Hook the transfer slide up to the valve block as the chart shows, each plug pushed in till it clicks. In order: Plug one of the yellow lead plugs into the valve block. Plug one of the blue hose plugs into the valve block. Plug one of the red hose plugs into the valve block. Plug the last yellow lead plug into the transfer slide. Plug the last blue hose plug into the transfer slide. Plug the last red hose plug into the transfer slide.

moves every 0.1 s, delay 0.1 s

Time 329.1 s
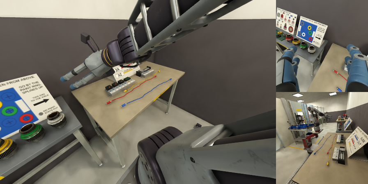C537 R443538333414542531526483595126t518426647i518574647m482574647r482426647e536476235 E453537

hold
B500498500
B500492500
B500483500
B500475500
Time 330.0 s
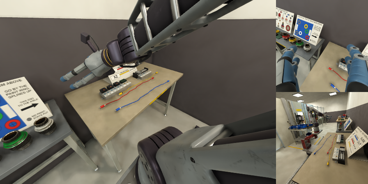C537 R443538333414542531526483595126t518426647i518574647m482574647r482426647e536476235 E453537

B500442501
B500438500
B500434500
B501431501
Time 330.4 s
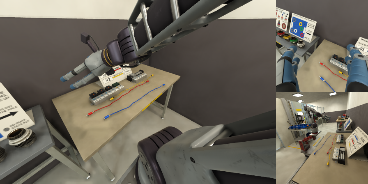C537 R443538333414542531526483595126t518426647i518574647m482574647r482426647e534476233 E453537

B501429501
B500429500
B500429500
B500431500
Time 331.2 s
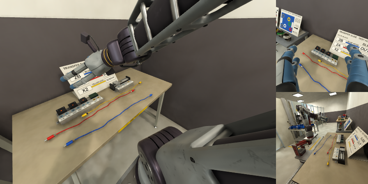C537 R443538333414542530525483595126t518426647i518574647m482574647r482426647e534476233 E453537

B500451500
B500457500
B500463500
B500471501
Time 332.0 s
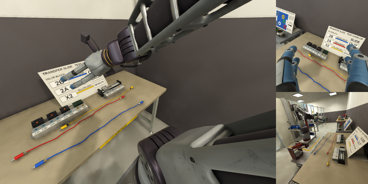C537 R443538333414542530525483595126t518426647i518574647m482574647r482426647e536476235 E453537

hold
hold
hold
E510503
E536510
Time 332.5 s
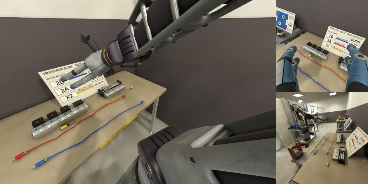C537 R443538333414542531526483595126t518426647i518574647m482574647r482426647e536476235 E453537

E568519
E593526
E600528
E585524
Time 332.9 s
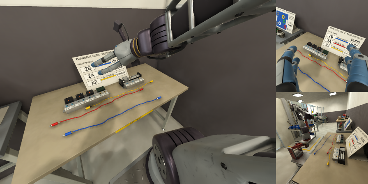C541 R469536344423542549546483587126t518426647i518574647m482574647r482426647e538474227 E466541

E553515
hold
hold
hold
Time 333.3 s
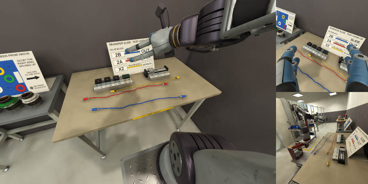C546 R505534348441542569569483570126t518426647i518574647m482574647r482426647e537472217 E482546

hold
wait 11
R492508504498495497500t500502500i500498500m500498500r500502500
R484517509497490494500t500505500i500495500m500495500r500505500
R480522512497487491500t500509500i500491500m500491500r500508500
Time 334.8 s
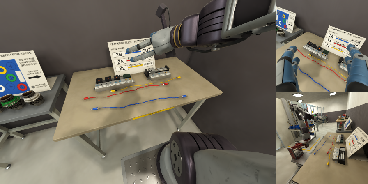C546 R504536349440543567568482572126t518426647i518573647m482573647r482427647e538471219 E483546

R480522510497486490500t500510500i500490500m500490500r500510500
R480522510498485489500t500510500i500489500m500489500r500511500
R481521509499485489500t500508500i500489500m500489500r500511500
R482520508500485490500t500506500i500489500m500489500r500511500
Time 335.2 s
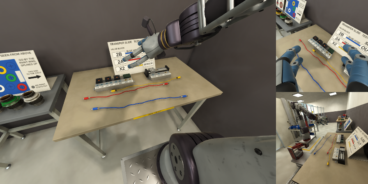C546 R495545353435555552548477584108t518438647i518562647m482562647r482438647e541466236 E483546

R483519508501485490500t500505500i500489500m500489500r500511500
R484518508501485490500t500505500i500489500m500489500r500511500
R484517507502484490500t500507500i500489496m500489496r500511497
R485517507503484490500t500508500i500489492m500489492r500511492
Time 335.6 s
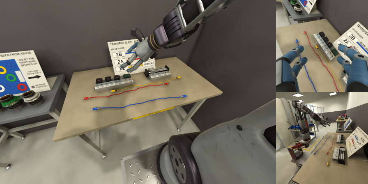C546 R488554356434565538524470592087t518445647i518549647m482549647r482451647e540465251 E483546

R485517506503485490500t500509499i500489487m500489487r500511487
R486516506503485491500t500509496i500490487m500490487r500510486
R487516506503484491500t500509493i500490491m500490491r500510491
R487516506503484491500t500509489i500490495m500490495r500510495
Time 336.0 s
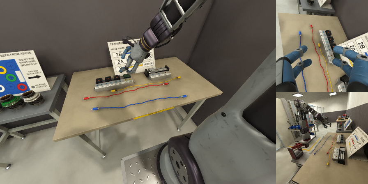C546 R481562359437573526497465593062t518456646i518534635m482534635r482466635e538465264 E483546

R487516506504484491500t500509487i500490498m500490498r500510498
R487516506504484491500t500510490i500495499m500495499r500506499
R487516506504485492500t500509495i500495500m500495500r500505500
R488515505504485492500t500507498
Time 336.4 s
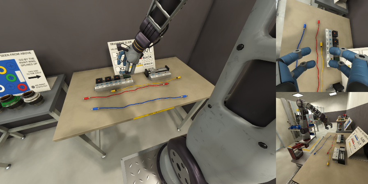C546 R476569361442580515470462587039t518468632i518523630m482523630r482476630e534466275 E483546

R488515505504484492500t500506500
R489516506504484492500t500505500i500499500m500499500
R489516506504484492500i500498499m500498499r500502499
R489515506505484492500t500506498i500493497m500493497r500507497
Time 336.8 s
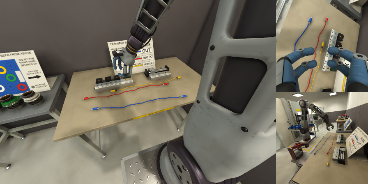C546 R471576363450586507446462575028t518476631i518521630m482521630r482479630e529469284 E483546

R488515506505484492500t500501500i500501500m500501500r500500501
R489516506504484492500i500502501m500502501r500498501
R489516507504484493500
R488516507504484493500
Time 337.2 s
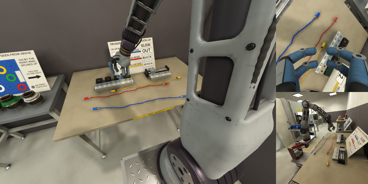C546 R466583365460591502425466557024t518480630i518519630m482519630r482481630e524472292 E483546

R488517506505484493500
R489517507505483492500
R489517507504483492500
R488518508504484493500
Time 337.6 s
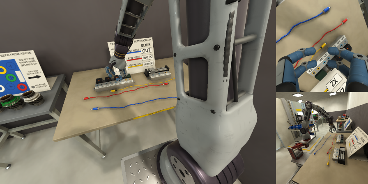C546 R462591368470595499410472533026t518479631i518521630m482521630r482479631e517476299 E483546

R488518508504484493500
R487519508504484493500
R487520509504484493500
R487521509504483493500
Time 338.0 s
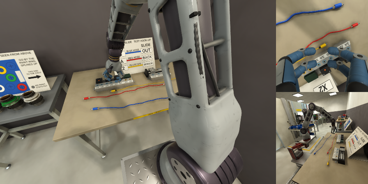C546 R457599371481598498402481509026t518479631i518521630m482521630r482479631e509482306 E483546

R487524509504483492500
R488527509503484492500
R490529508502486493500
R494527505501488494500
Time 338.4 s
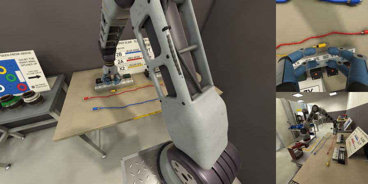C546 R452610375492600500402492483026t518479631i518521630m482521630r482479631e500490313 E483546

R497522502501491495500
R500512501500496497500
R500504500500499499500
hold
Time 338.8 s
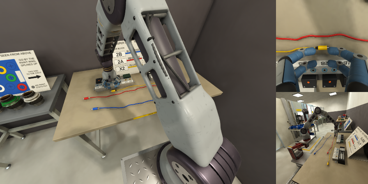C546 R450619377499600500405499470026t518479631i518521630m482521630r482479631e495496317 E483546

hold
R499511499
R498521498
R498525499
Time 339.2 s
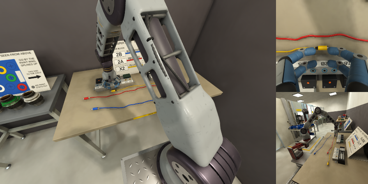C546 R450620377500600500405500470026t518479631i518521630m482521630r482479631e494497318 E483546

R499522499
R500519500
R500514499
R501508496
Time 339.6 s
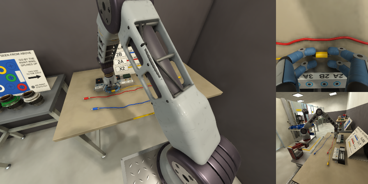C546 R450630376500600500405500470026t518479631i518521630m482521630r482479631e491502321 E483546

R503503491
R505500487
R506500485
R506500483
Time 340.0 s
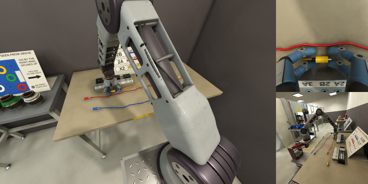C546 R451632374500600500405500470026t518479631i518521630m482521630r482479631e491501320 E483546

R506500483
R506500486
R504500490
R501500498
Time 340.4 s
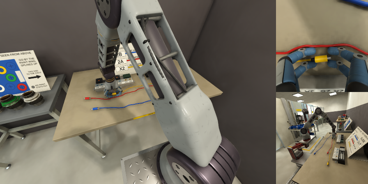C546 R453632367500600500405500470026t518479631i518521630m482521630r482479631e492497317 E483546

R498500504
R497500508
R497500508
R498500506
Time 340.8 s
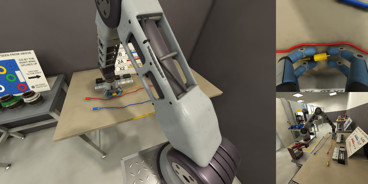C546 R453632367500600500405500470026t518479631i518521630m482521630r482479631e492498317 E483546

hold
hold
hold
R501488500
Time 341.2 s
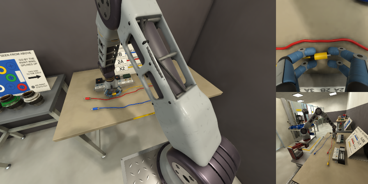C546 R453632368500600500405500470026t518479631i518521630m482521630r482479631e492498318 E483546

R503477499
R512472501
R519476504500496500500
R514485504500477499500
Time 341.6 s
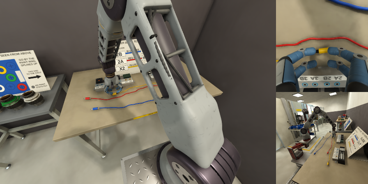C546 R456623369499600500405500470026t518479631i518521630m482521630r482479631e495494315 E483546

R504495502500457499500
R500500500500448499500
R500499500500446500500
R500500500500446500500
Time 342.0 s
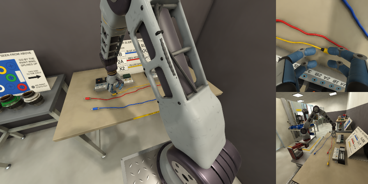C546 R458621369500600500441500420026t518479631i518521630m482521630r482479631e498491314 E483546

R500500500500446499500
R500500500500446499500
R500500500500449500500
R500500500500468500500
